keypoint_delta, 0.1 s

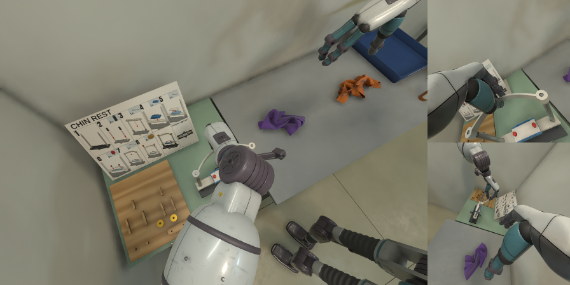R 376 402 447, 0 100 0, -98 0 -22, 119, tips 21 -14 152, 30 130 154, 6 130 155. L 5 576 239, -8 99 12, 46 14 -87, 0, tips 22 -48 153, 34 -66 155, 9 -67 154. Base. Camera 837, -2 91 40, 100 2 0

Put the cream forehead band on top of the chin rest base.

R500500500t500500500i500500500m500500500 L500509500t502485495i498508497m500506497 B500500500
